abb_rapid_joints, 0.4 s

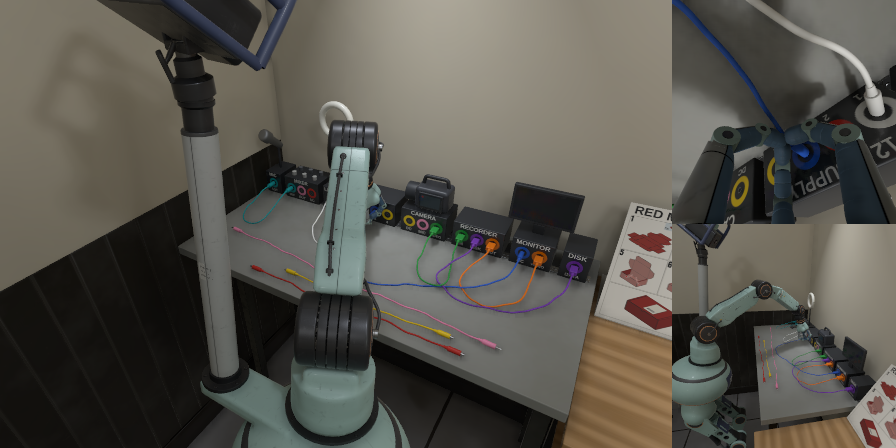R joints -26 49 69 -17 41 17, 615 274 34, 28 -1 -96, 90 34 27, 0, tips 0 -5 131, 10 4 131, -7 2 131. Torso joints 269. Base. Camera -437 -279 786, 70 46 -54, 52 -85 -4
MoveAbsJ [-26.0,48.6,69.0,-16.7,41.4,16.7], vmax, fine, tool0;
g_MoveTo 0.0;
Set_thumb [0.0,-5.2,131.4];
Set_index [10.2,3.5,131.3];
Set_middle [-6.6,1.9,131.2];
Set_torso [268.7];
Set_base [0.0,0.0,0.0];

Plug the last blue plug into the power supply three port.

MoveAbsJ [-25.9,48.5,69.0,-16.9,41.0,16.9], vmax, fine, tool0;
g_MoveTo 26.7;
Set_thumb [0.0,18.6,108.4];
Set_index [-18.8,-11.5,97.2];
Set_middle [21.3,-12.2,96.2];
Set_base [0.1,0.0,0.0];
